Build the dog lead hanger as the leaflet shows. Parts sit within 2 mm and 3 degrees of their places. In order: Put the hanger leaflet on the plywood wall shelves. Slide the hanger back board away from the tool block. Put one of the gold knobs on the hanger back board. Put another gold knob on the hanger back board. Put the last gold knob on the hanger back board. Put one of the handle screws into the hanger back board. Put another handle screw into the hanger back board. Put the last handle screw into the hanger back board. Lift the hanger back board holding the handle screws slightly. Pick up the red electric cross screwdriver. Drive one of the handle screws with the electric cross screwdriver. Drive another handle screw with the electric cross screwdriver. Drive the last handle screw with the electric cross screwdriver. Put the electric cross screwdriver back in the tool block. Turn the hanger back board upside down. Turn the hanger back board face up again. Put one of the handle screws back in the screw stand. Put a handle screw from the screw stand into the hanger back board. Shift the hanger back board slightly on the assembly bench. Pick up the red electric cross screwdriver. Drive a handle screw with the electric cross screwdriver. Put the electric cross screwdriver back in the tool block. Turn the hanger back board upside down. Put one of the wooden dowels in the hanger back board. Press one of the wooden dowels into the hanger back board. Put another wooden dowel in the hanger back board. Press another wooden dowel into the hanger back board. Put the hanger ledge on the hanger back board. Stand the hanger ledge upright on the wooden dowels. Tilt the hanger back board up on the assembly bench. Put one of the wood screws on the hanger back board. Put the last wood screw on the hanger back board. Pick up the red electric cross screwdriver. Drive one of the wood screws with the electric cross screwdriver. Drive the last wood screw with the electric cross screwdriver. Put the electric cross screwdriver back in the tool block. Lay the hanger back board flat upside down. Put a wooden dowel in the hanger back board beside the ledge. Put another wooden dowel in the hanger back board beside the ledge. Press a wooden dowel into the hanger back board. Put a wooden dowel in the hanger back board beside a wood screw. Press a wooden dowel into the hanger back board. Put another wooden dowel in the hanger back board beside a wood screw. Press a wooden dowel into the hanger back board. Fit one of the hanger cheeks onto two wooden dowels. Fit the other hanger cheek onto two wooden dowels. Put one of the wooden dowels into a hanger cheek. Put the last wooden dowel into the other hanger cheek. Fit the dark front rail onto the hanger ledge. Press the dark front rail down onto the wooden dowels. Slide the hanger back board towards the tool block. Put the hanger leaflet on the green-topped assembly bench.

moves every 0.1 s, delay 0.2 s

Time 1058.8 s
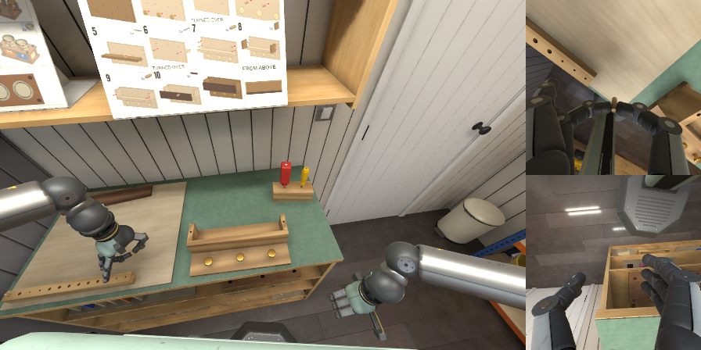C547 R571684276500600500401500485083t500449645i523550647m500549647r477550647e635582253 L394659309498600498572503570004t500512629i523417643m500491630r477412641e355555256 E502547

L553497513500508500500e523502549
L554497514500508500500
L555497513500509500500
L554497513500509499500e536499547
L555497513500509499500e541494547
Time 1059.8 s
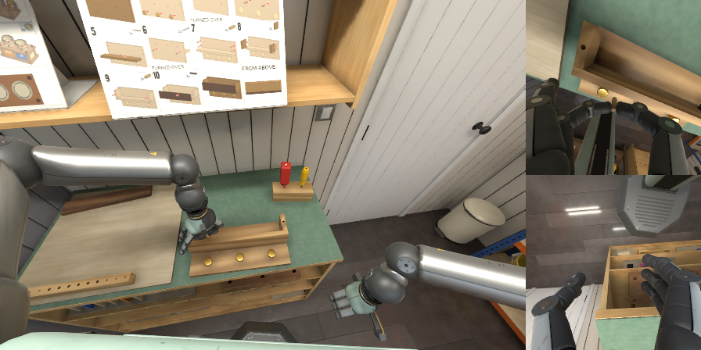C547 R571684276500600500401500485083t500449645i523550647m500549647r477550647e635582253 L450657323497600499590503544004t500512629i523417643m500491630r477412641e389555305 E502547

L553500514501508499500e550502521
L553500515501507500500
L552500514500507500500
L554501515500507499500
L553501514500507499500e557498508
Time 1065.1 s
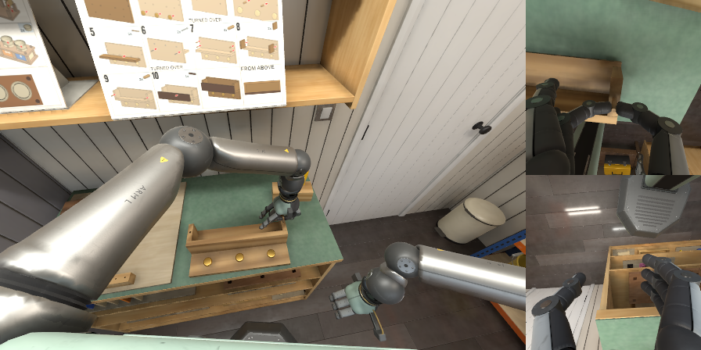C547 R571684276500600500401500485083t500449645i523550647m500549647r477550647e634582253 L518666344496600499599504514004t500512629i523417643m500491630r477412641e461559318 E502547

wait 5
L499500499
hold
hold
hold
hold
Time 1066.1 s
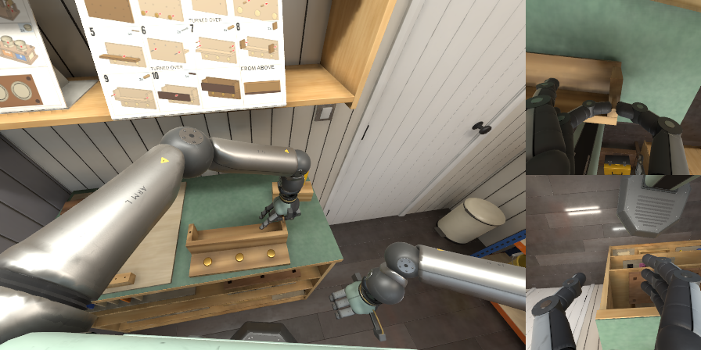C547 R571684276500600500401500485083t500449645i523550647m500549647r477550647e634582253 L518667344496600499599504514004t500512629i523417643m500491630r477412641e461559318 E502547

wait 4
Lt500498499m500502499
Lt500500501m500501500
Lt500501500m500499500
hold
Lt500501499m500499499
Lt500502500m500499500
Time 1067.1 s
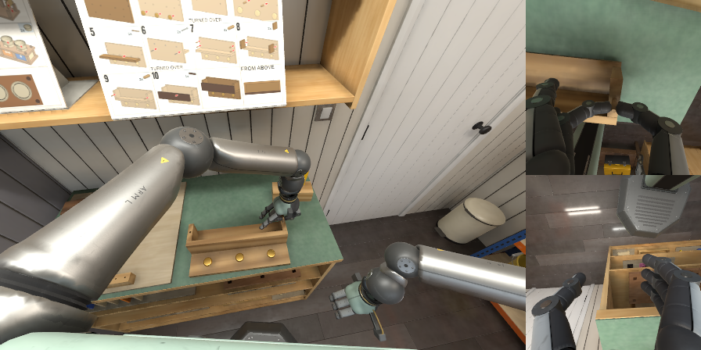C547 R571684276500600500401500485083t500449645i523550647m500549647r477550647e634582253 L518667344496600499599504514005t500513629i523417643m500490631r477412641e461559318 E502547

Lt500504500m500497500
hold
Lt500502500i500492495m500497500r500494496
Li500487492m500498500r500491493
Li500485490r500491493
Li500489492r500492493
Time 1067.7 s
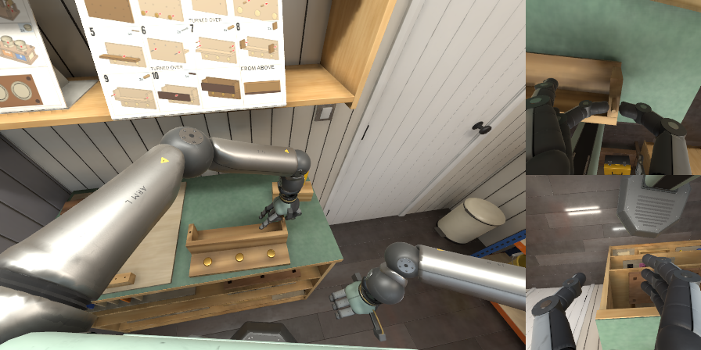C547 R571684276500600500401500485083t500449645i523550647m500549647r477550647e634582253 L518667344496600499599504514013t500517629i523414641m500486630r477410639e461559318 E502547

Li500492494r500493494
Li500495496r500494496
hold
Li500499499
Li500498498
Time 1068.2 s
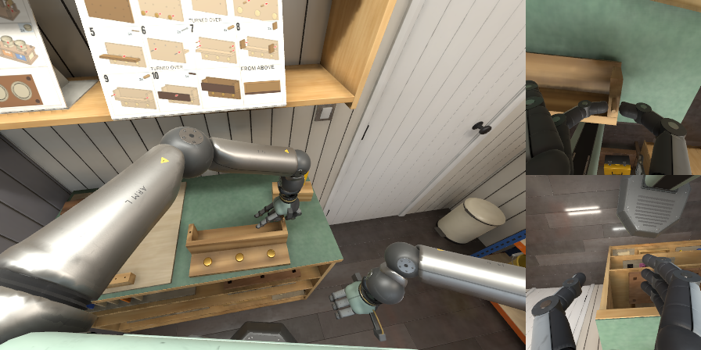C547 R571684276500600500401500485083t500449645i523550647m500549647r477550647e634582253 L518667344496600499599504514014t500517629i523398630m500485630r477399630e461559318 E502547

Lr500499499
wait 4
L499494499
L498489499
L497489498
L495493498
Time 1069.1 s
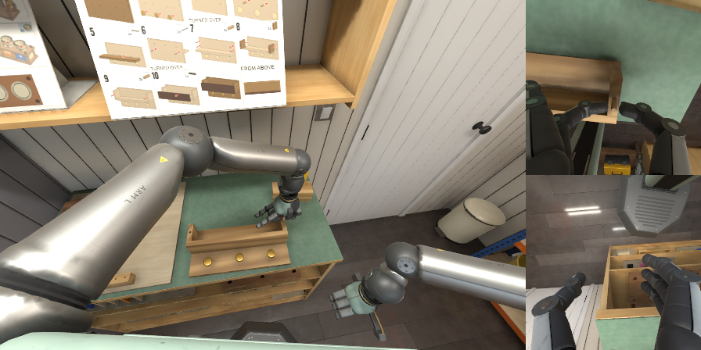C547 R571684276500600500401500485083t500449645i523550647m500549647r477550647e634582253 L518665344496600499599504514014t500517629i523399631m500485630r477399630e461559318 E502547

L492497498
L490499498
L492501498
L495503498
L497506498
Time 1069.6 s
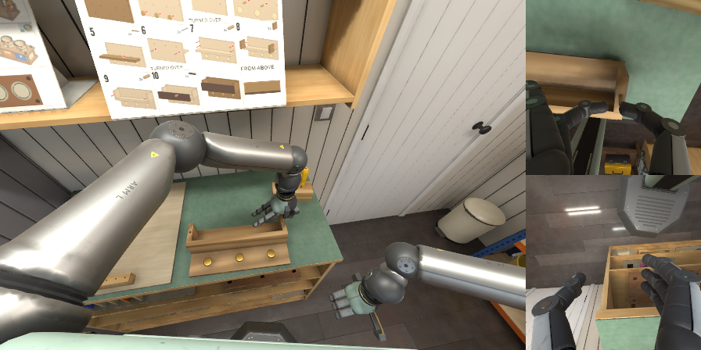C547 R571684276500600500401500485083t500449645i523550647m500549647r477550647e634582253 L515663343496600499599504514014t500517629i523399631m500485630r477399630e458557319 E502547

L497509498
L497511498
L496512498
L496513498t500501502
L495513498500500501500t500501503
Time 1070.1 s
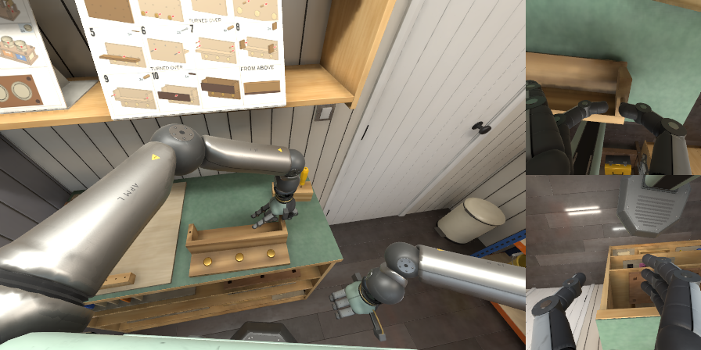C547 R571684276500600500401500485083t500449645i523550647m500549647r477550647e634582253 L514666343497600500599503514013t500516627i523399631m500485630r477399630e457559319 E502547

L495511498t500501504
Lt500502505
Lt500502506
hold
Lt500503507
hold
Lt500504507
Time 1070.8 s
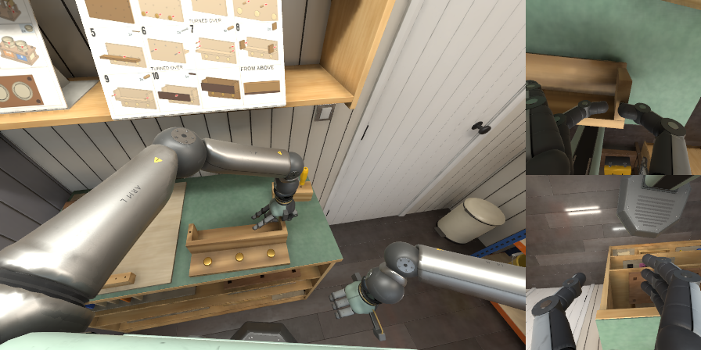C547 R571684276500600500401500485083t500449645i523550647m500549647r477550647e634582254 L515668344497600500599503514012t500515627i523399631m500485630r477399630e457560319 E502547

Lt500504507
L494507498t500505507
L495500498t500505507
L496492498t500505507
L498485499
L500478499t500501501
L500479498t500498496
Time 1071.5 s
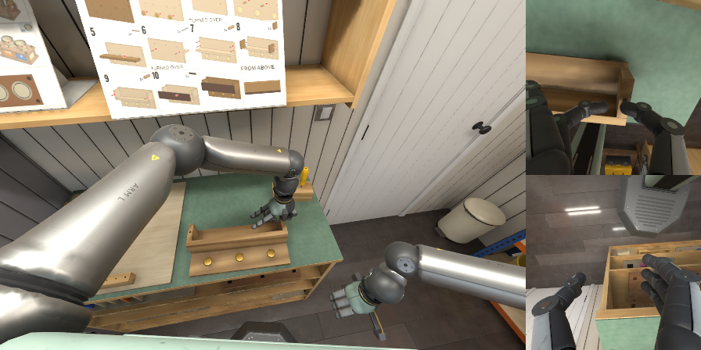C547 R571684276500600500401500485083t500449645i523550647m500549647r477550647e634582253 L514666343496600500599504514016t500519633i523399631m500485630r477399630e457559319 E502547

L500485497t500497495
L500492499
hold
hold
hold
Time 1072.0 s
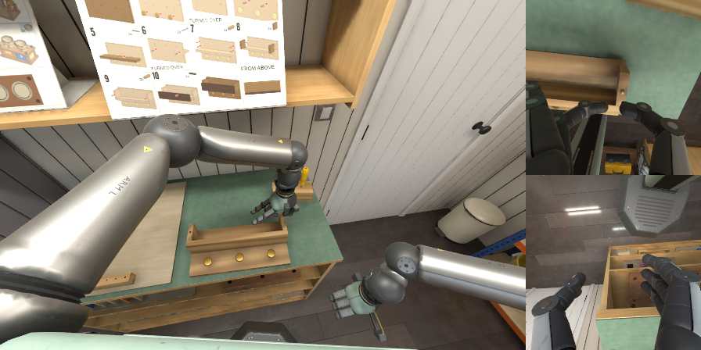C547 R571684276500600500401500485083t500449645i523550647m500549647r477550647e634582253 L515658343496600500599504514014t500517630i523399631m500485630r477399630e456554320 E502547

B500501501
B498508506
B495522517
B491538528
B488549536
